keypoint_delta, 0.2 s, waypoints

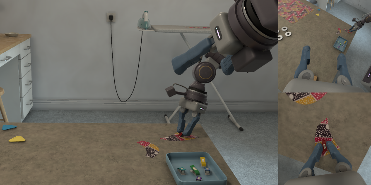R 145 388 1026, -28 94 -20, -59 0 81, 9. L 96 95 516, -42 62 66, 87 8 48, 72. Base. Camera 405, 1 26 97, 100 -3 0

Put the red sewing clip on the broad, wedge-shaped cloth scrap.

R500500500509500488491500512 B500500500
